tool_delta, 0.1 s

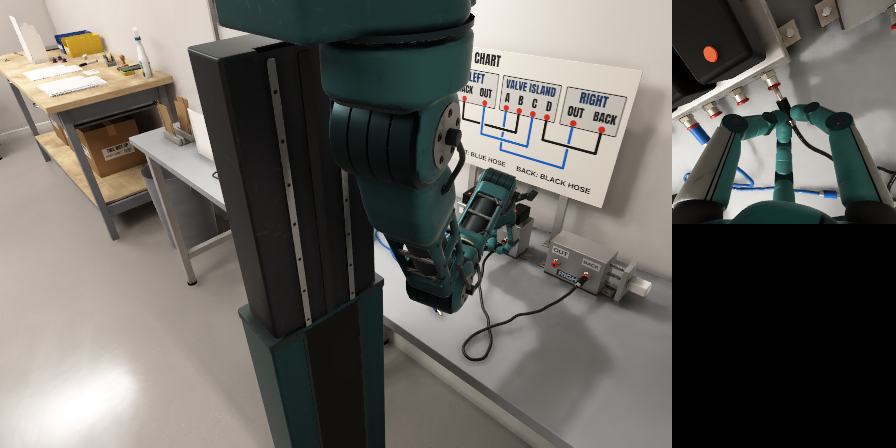R 327 656 859, 14 98 13, -25 17 -95, 4, tips 0 -6 150, 15 9 152, -6 3 149. Base. Camera 1575, -4 55 83, 100 7 0

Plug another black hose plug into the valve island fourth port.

R503496500500500500529t500525481i461477465m529483472 B500500500
